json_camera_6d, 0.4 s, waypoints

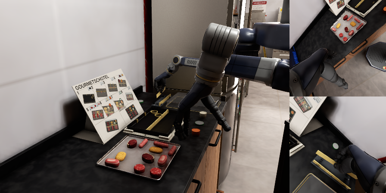R 102 -35 1581, 1 95 32, -95 -9 30, 0, tips 15 40 124, 24 53 125, 7 53 126, -10 40 58, -20 38 54. L 159 90 631, 34 94 10, 78 -23 -58, 96, tips 15 12 123, 21 -106 124, 4 -106 125, -13 -107 122, -28 -104 102. Base. Camera 549, -3 -95 -31
{"right": {"position": [0.102, -0.035, 1.581], "rotation": [-0.314, 0.305, -0.899, -0.950, -0.093, 0.300], "gripper": 0.000, "thumb": [0.015, 0.040, 0.124], "index": [0.024, 0.053, 0.125], "middle": [0.007, 0.053, 0.126], "ring": [-0.010, 0.040, 0.058], "little": [-0.020, 0.038, 0.054]}, "left": {"position": [0.159, 0.090, 0.631], "rotation": [0.522, -0.273, 0.808, 0.782, -0.225, -0.581], "gripper": 0.096, "thumb": [0.015, 0.012, 0.123], "index": [0.021, -0.106, 0.124], "middle": [0.004, -0.106, 0.125], "ring": [-0.013, -0.107, 0.122], "little": [-0.028, -0.104, 0.102]}, "base": [0.000, 0.000, 0.000]}

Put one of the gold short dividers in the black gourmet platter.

{"right": {"position": [0.092, -0.013, 1.465], "rotation": [0.117, 0.302, -0.946, -0.993, 0.026, -0.115], "gripper": 0.000, "thumb": [0.017, 0.058, 0.117], "index": [0.022, 0.046, 0.122], "middle": [0.005, 0.043, 0.121], "ring": [-0.010, 0.041, 0.057], "little": [-0.020, 0.039, 0.054]}, "left": {"position": [0.159, 0.090, 0.631], "rotation": [0.522, -0.273, 0.808, 0.782, -0.225, -0.581], "gripper": 0.096, "thumb": [0.015, 0.012, 0.123], "index": [0.021, -0.106, 0.124], "middle": [0.004, -0.106, 0.125], "ring": [-0.013, -0.107, 0.122], "little": [-0.028, -0.104, 0.102]}, "base": [0.000, 0.000, 0.000]}
